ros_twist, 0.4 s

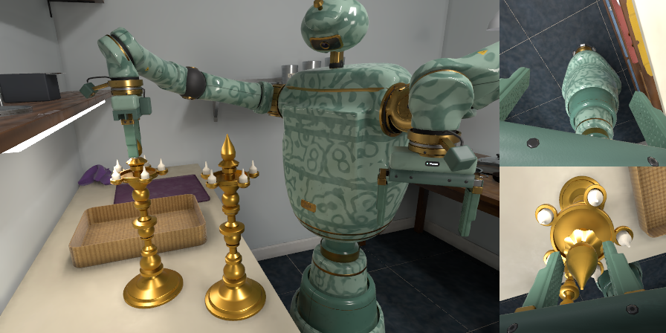R 581 -118 370, 0 0 -100, -39 -92 0, 44. L 257 365 284, -1 -1 -100, 57 -82 0, 110. Base. Camera 741 592 523, -53 -80 -28, -83 56 -3

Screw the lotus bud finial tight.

right_twist: {linear: {x: 0.001, y: -0.001, z: 0.001}, angular: {x: 0.01, y: 0.01, z: 0.01}}
right_gripper: {position: 0.004}
left_twist: {linear: {x: 0.000, y: 0.000, z: 0.000}, angular: {x: 0.00, y: 0.00, z: 0.00}}
left_gripper: {position: 0.110}
cmd_vel: {linear: {x: 0.000, y: 0.000}, angular: {z: 0.000}}
